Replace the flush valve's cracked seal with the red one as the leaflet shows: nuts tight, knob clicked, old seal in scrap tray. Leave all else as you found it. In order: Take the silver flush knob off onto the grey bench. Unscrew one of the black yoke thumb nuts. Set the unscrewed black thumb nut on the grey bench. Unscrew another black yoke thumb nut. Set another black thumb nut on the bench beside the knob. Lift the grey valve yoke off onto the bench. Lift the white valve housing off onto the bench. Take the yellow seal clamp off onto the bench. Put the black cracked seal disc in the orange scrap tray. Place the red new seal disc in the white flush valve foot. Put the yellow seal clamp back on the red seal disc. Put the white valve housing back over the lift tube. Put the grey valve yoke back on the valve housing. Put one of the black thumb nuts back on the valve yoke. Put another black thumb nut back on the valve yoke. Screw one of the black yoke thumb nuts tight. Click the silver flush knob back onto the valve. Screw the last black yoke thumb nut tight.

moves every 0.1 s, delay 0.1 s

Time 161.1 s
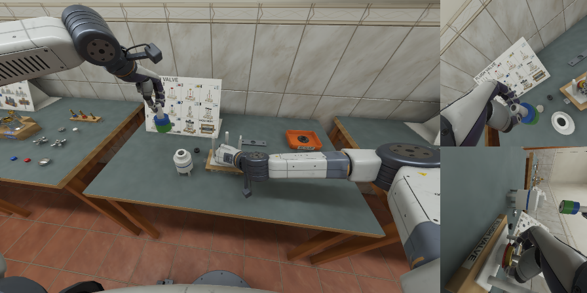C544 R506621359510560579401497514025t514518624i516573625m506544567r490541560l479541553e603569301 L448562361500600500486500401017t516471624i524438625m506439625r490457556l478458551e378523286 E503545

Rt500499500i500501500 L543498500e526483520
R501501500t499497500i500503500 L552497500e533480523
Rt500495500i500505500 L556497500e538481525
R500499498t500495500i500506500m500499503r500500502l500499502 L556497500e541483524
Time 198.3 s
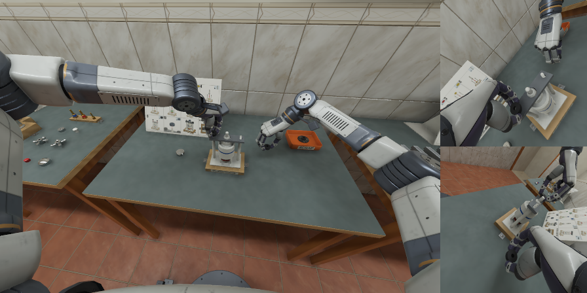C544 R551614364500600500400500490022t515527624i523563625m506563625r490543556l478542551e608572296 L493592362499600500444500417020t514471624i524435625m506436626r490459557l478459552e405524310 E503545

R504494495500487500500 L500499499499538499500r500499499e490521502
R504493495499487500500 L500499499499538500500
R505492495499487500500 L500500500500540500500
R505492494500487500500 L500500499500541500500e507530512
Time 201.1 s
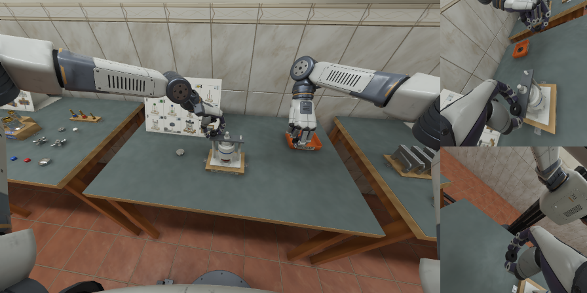C544 R567589346501600499488500401022t515527624i524563625m507563625r490543556l478542551e601535300 L493592362500600500419500441034t515478625i524429625m506429625r490460564l479461559e408516307 E503545

L499499500500466500500e555449478
L499499500500469500500e542470485
L499500501500471501500e529485493
L499500502500471500500e519494499
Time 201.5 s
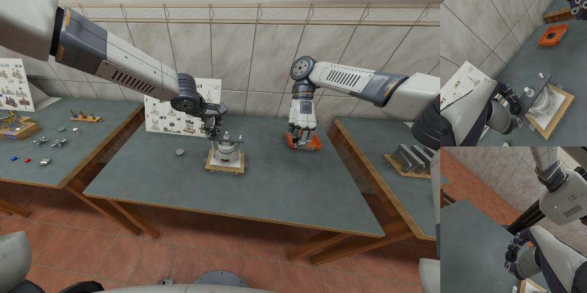C544 R567589346500600499488499401022t515527624i524563625m507563625r490543556l478542551e601536301 L492592362500600500454500411034t515478625i524429625m506429625r490460566l478461559e427496299 E503545

L501501501500462500500e514504507
L501501500500451500500e512515517
L501500500501444500500e514526525
L501500500500442500500e516535531
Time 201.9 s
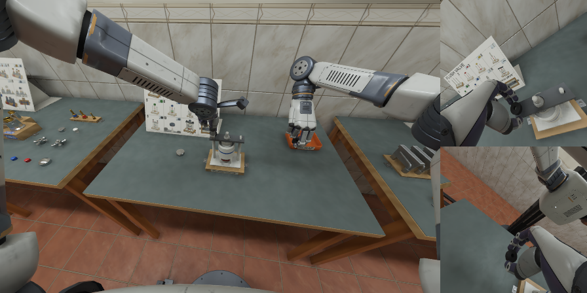C544 R567589346501600499488500401022t515527624i524563625m507563625r490543556l478542551e601536301 L493592362500600500511500401034t515478625i524429625m506429625r490460566l478461559e433497302 E503545

L501501500500441500500e519544533
L500501500499441500500e522548532
L500502499499441501500
L500501499498441500500t500497500i500501500m500502500
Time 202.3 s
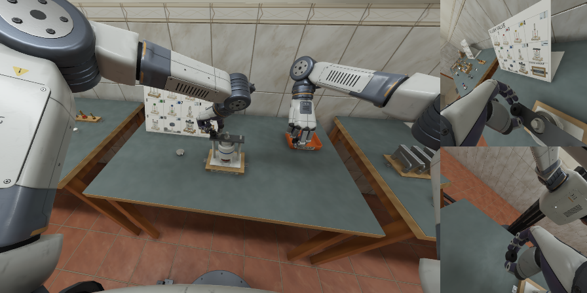C544 R567589346501600499488500401022t515527624i524563625m507563625r490543556l478542551e601536300 L493592362501600501581500441034t515478625i524429625m506429625r490460566l478461559e440513314 E503545

L501501498499441500500t500494500i500504500m500505500
L500501499499442500500e526532510
L500501499499459500500t500495500i500504500m500505500e514528509
L499501500499481500500t501500500i500504500m500505500
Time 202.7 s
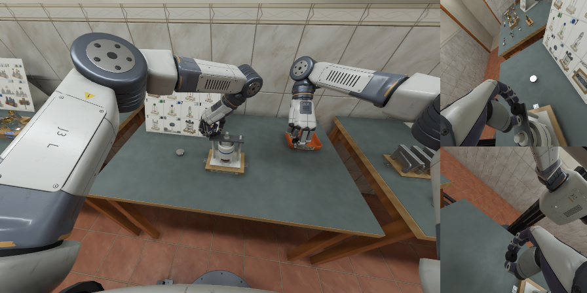C544 R567589346501600500488500401022t515527624i524563625m507563625r490543556l478542551e601536301 L493592362500600500598500519025t515473625i524433625m506434625r490460566l478461559e453525319 E503545

Li500504500m500505500
Lt501496499i499500500m500500499
Lt501489498i500500499m500500499r500500499l500500499
L500501500500507500500t501485497i499502499m500502499r500500497l501500497
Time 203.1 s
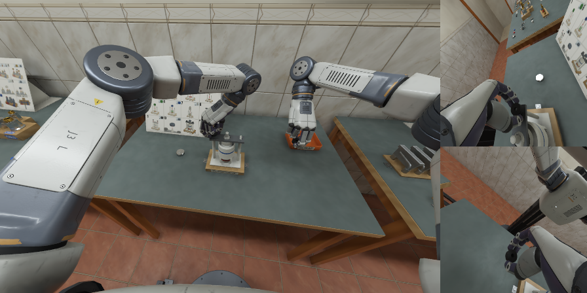C544 R567589346501600500488500401022t515527624i524563625m507563625r490543556l478542551e601536301 L493592362500600500596500527023t515474625i523435625m506436625r490460566l478461559e455529320 E503545

L500500500500528500500i500504499m500504499
L499500500500547500500t501488497i499505499r500500497l501499497
L498500500500557500500m500505498r500500497l501499497e469477493
Rt502510498m499494498 L499500500500558500500r500500497
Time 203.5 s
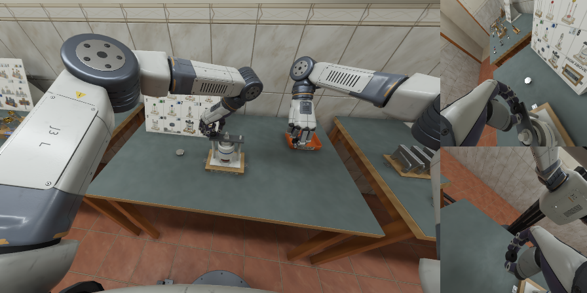C544 R567589346500600499488500401022t515527624i524563625m507563625r490543556l478542551e601536301 L493592362500600500598500482021t515471625i523434625m506436625r490460562l479460556e450525319 E503545

L499500501500559500500r500500497l500500498
Rt502509498 L499500501500559499500e452489491
Rt500508498i499497499m500495498 L499500500500558499500t500489497i500505499r500499497l500500498
L500500500500558500500e447501489
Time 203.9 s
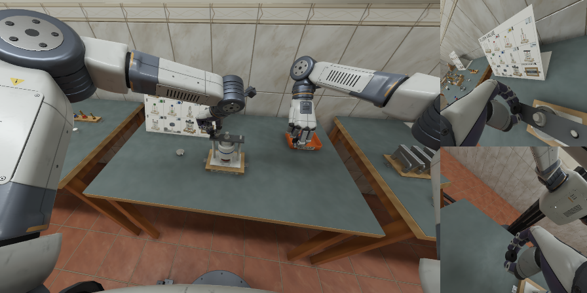C544 R567589346501600499488500401021t517527624i524563625m506563625r490543556l478542551e601536301 L493592362500600500553500415021t515471625i523434625m506436625r491460559l479460553e433518316 E503545

Rm500496498 L500500501500559500500
L500500500500557499500t499489497r499499499l500499499e450513488
L500500500500552499500e460511488
L501500500500547499500
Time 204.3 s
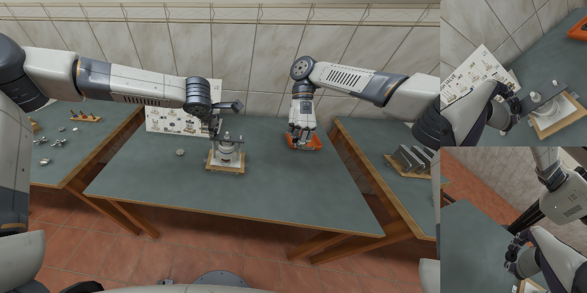C544 R567589346501600499488500401022t516526624i524563625m506563625r490543556l478542551e601536300 L493592362499600500474500404021t515470624i524434625m506435625r490459557l479460552e412521312 E503545

L501500500500543499500r500499499l500499499e477516495
L500500500500540499500
L500500500500538500500e490520502
L501500500500539500500
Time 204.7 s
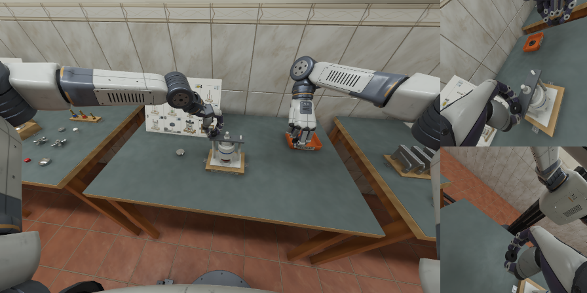C544 R567589346501600499488500401022t516526624i524563625m506563625r490543556l478542551e601536300 L493592362500600500424500435020t514470624i524435625m506435625r490458556l478458551e402527310 E503545

L501499500500540500500
Rt499508498 L500500499500542500500e507531512
L501500499500546500500
L501500499500552500500e530523519
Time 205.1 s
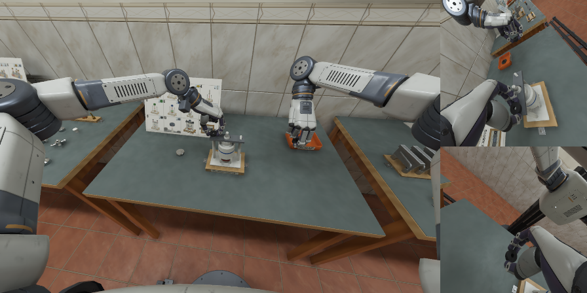C544 R567589346501600499488499401022t516526624i524563625m506563625r490543556l478542551e601535300 L493592362499600500401499487021t514470624i524435625m506435625r490458556l478458551e402539313 E503545

L501500499500556500500
L501500499500557500500t502489497r500499500
L501500499500558500500e559506518
L500500499500559501500
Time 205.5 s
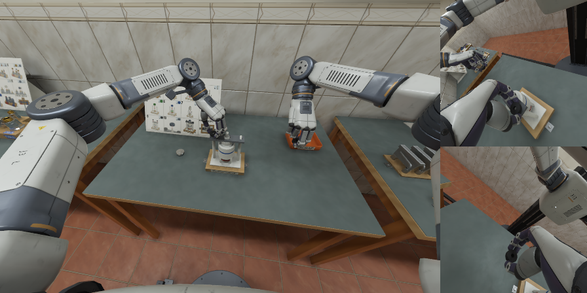C544 R567589346501600499488499401022t516526624i524563625m506563625r490543556l478542551e601536300 L493592362501600500421500561021t514471624i524435625m506436625r490457556l478458551e417548321 E503545

L500499498500552501500
L500499498500541502500
L500499499500534502500e538490499
L500500499501530502500t501489497i499503499m500503499e534474496
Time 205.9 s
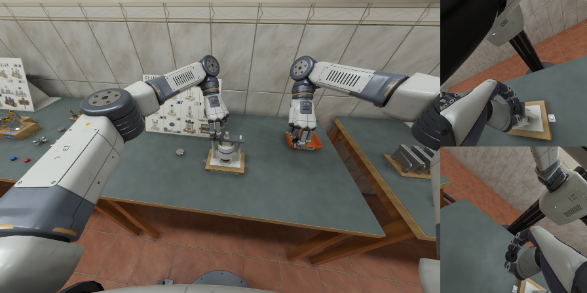C544 R567589346501600499488499401022t516526624i524563625m506563625r490543556l478542551e601536300 L493592362501600499477501597021t515472625i524436625m506437625r490457556l478458551e439548324 E503545

L499499499501505502500t500495499i500501500m500501500e510473496
L499499499501471502500t499500500i500499500m500499500
L498500500500448501500t499502500i500497500m500497500e447490496
L497500500500441500500t500503500i500495500m500495500e434496493
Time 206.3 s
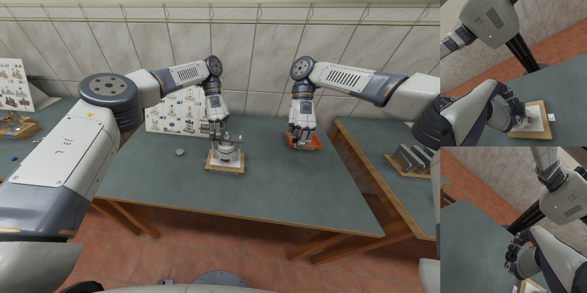C544 R567589346500600499488499401022t516526624i524563625m506563625r490543556l478542551e600536300 L493592362500600500468500595023t513474625i524435625m506436625r490457556l478458550e443541324 E503545

L497500500500440500500t502505499i500495500m500494500r500501502l500501501
L499499500501441500500t501503499m500495500r500501504l500502505
L500499500501440500500r500503505l500501504e446478477
L499499500501440500500i500499500r500502506l501501506
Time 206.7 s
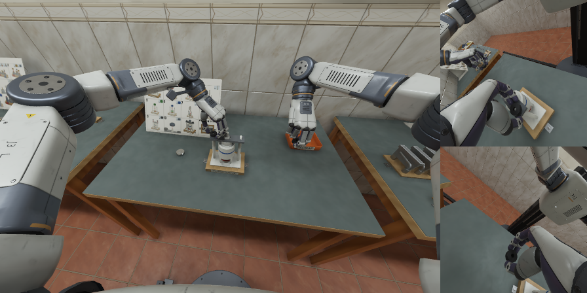C544 R567589346501600499488500401022t516526624i524563625m506563625r490543556l478542551e601536300 L493592362499600500408499540033t515478624i524430625m506430625r490458559l478460553e418539320 E503545

L499500500500444500500m500498501r500500504e473462475
L500500500500449499500t500500501r500499503l501501504
L500500500501455499500r500500502l500500502e508446478
Rt499508499m500496499 L500499499501465500500
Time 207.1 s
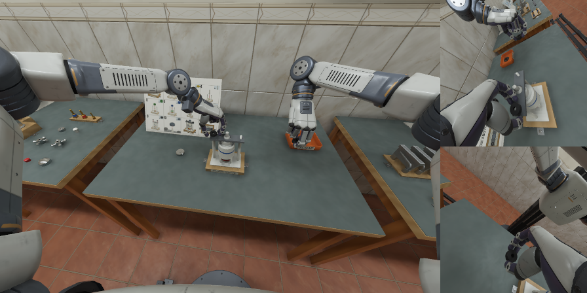C544 R567589346501600499488500401022t516526624i524563625m506563625r490543556l478542551e601536300 L493592362500600499406499466035t515478624i524429625m506428625r490459564l479461559e407524311 E503545

L500499499501473500500r500501501
L500500500501477500500
L499500501501477500500e539461484
L499500500500477500500e531473488
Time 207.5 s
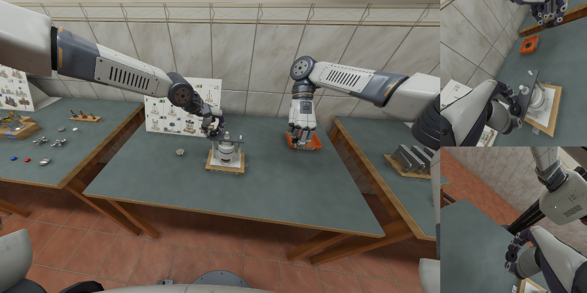C544 R567589346501600499488499401022t514527625i524563625m506564625r490543556l478542551e601536300 L493592362500600500427500432034t515478625i524429625m506428625r490460566l479461559e417504303 E503545

L499500499500476500500e522484492
L499500500500475500500e520489494
L500500501500474500500e521491496
L501499501500473500500e518495499
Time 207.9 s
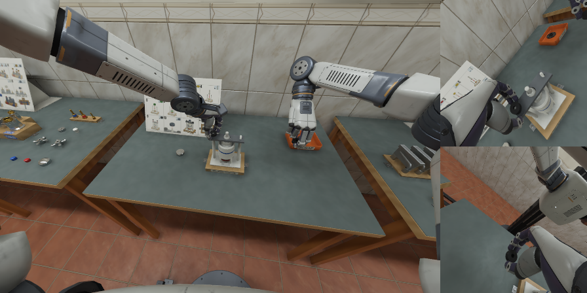C544 R567589346501600499488499401022t514527625i524563625m506564625r490543556l478542551e601536300 L492592362500600500454500411034t515478625i524429625m506428625r490460566l479461559e427496299 E503545

L501500500500466500500e513502505
L500501500500454500500e511513515
L500501500500445500500e513524524
L501500500500442500500e516534530
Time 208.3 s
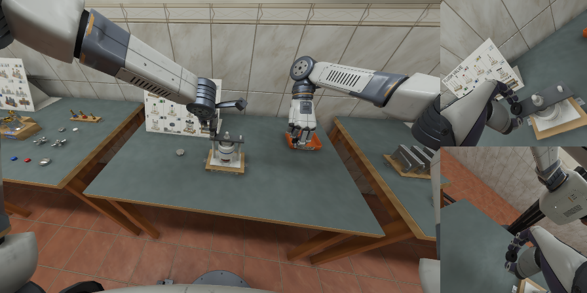C544 R567589346501600500488500401022t514527625i524563625m506564625r490543556l478542551e601536301 L493592362500600500507500400034t515478625i524429625m506428625r490460566l479461559e433497301 E503545

L501501500500441500500e518542533
L501501500499441500500e521549533
L500501499499441500500e527542525
L499502499499441500500
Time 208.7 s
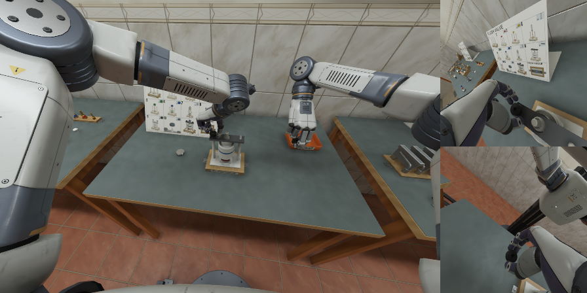C544 R567589346501600499488500401022t514527625i524563625m506564625r490543556l478542551e601536300 L493592362501600501579500438034t515478625i524429625m506428625r490460566l479461559e440512314 E503545

Rt501508498m500495498 L500501499499441500500t500493500i500504501m500505500
L501501499499442500500
L501501500499455500500t500494500i500505500m500505500e519528508
L500501500499477500500t500499500i500507500m500505500
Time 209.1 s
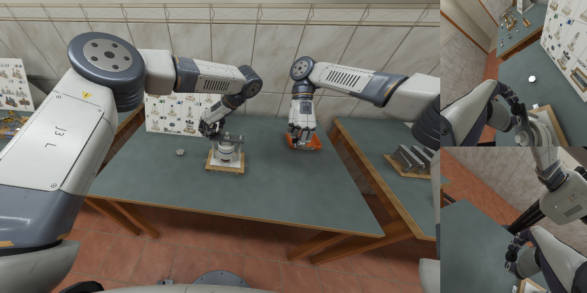C544 R567589346501600500488500401022t515527624i524563625m507564625r490543556l478542551e601536301 L493592362500600501599500516025t514473625i524432626m506433625r490460566l479461559e452525319 E503545

Li500507500m500505500
Li500501500m500503500
Lt502492498i499502499m500501499
L501501500500504500500t502487497i499503498m500502498r500499498l500500498
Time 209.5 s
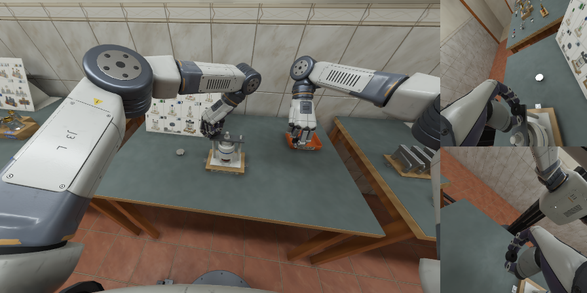C544 R567589346501600500488500401022t515527624i524563625m507564625r490543556l478542551e601536301 L493592362500600500596500527023t514474625i524436626m506436626r490460566l479461559e455529320 E503545

L500500500500523500500t502485496i499506498m500504498r500500497l501500497e495482495
L499500500500544500500i499507498
L499500500500556500500t501488497i499508498r500500497l501499498
L499499500500558500500r500500497l500500498
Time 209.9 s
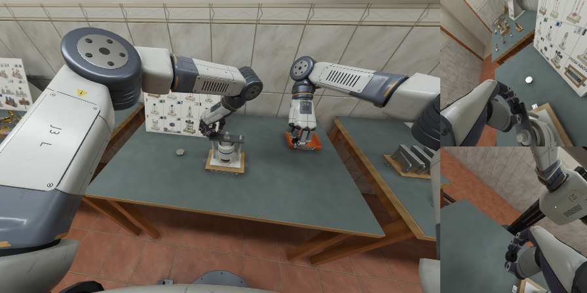C544 R567589346500600499488500401022t515527624i524563625m507564625r490543556l478542551e601536301 L493592362500600500599500486021t515471624i524435626m507436625r490460563l479461557e451524319 E503545

L499500501500558500500l500500498
L500500501500559500500t500488497r500500497l500500498e453488491
L500499500500558500500
L500499500500558499500i499507498r500499497l500499498e447500490
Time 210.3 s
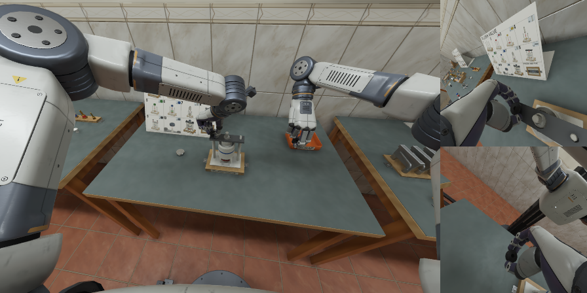C544 R567589346501600499488500401022t515527624i524563625m507564625r490543556l478542551e601536301 L493592362499600500556500417021t515471624i524435626m507436625r491460559l479460554e435517316 E503545

L500500500500558499500
L500500500500557499500e450513489
L500500499500553500500r499499499l500499498
L501499499500548500500
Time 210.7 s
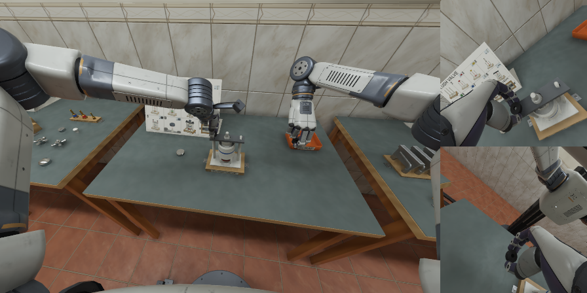C544 R567589346501600499488500401022t515527624i524563625m507564625r490543556l478542551e601536300 L493592362499600500478500402021t515471624i524435626m507436625r491459557l479459552e414520312 E503545

L501499500500544499500
L500500500499541499500m500506498r500498499e481520498
L500500499499538499500e489519501
L501500499500538500500
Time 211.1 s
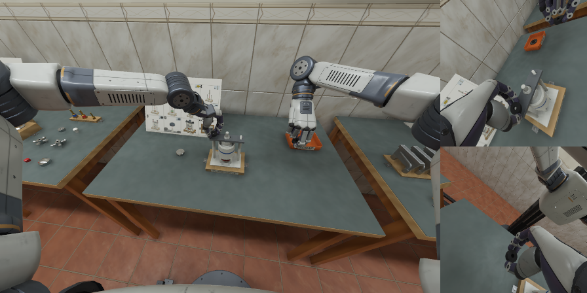C544 R567589346501600499488500401022t515527624i524563625m507564625r490543556l478542551e601536300 L493592362499600500425499433020t514471624i524435626m507435625r490457556l478458551e402528310 E503545

Rt502509498 L501499499500540500500
L500499499500542500500e506532512
L500500499500546500500
L500500499500550500500e528524519
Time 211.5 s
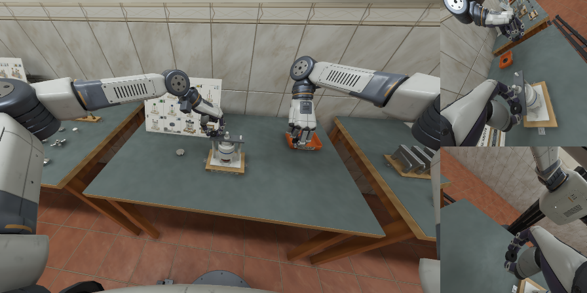C544 R567589346501600499488499401022t516527624i524563625m507563625r490543556l478542551e601536300 L493592362499600500401499484020t514471624i524435626m507435625r490457556l478458551e402539313 E503545

L500500499499555500500
L501499499500557500500e549512520
L500500499500559500500
Rt499508498 L500500499500559500500e564501515
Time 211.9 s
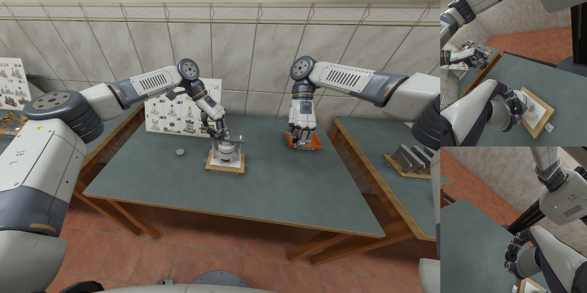C544 R567589346501600499488499401022t516527624i524563625m507563625r490543556l478542551e601536300 L493592362500600500419500558020t514471625i524436626m507436625r490457556l478458551e416548320 E503545

L500499499500554501500
L500499499500542501500
L500499499500534501500e537493500
L500499498501531502500e533478497
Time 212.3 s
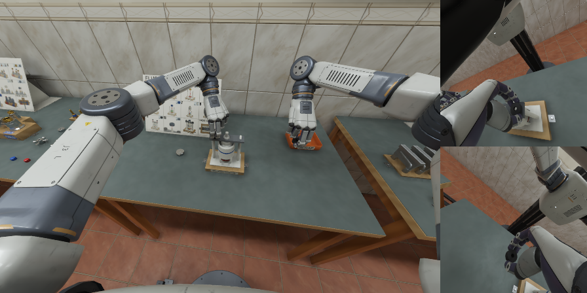C544 R567589346501600499488499401022t515527624i524563625m507564625r490543556l478542551e601536300 L493592362502600499475501597021t515472625i524436625m507437625r490457556l478458551e439548324 E503545

L499499499501512502500t500493498i499503499m500502499e516474496
L499499500501477502500t500499500i500499500m500499500
L498499500501451501500t500501500i500497500m500497500e451490498
L497500500500442500500t500503500i500495500m500495500
